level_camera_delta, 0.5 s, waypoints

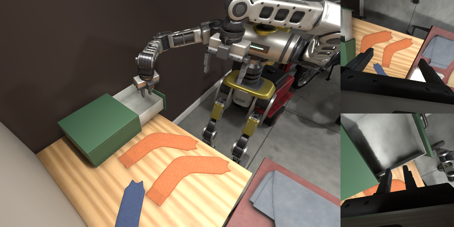R -131 585 703, -12 98 17, 83 0 56, 28. L 170 354 521, 0 100 0, 79 0 -61, 110. Base. Camera 1576, -1 72 69, 100 2 0

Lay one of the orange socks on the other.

R499501499500500500500 L499501499500500500500 B629502516
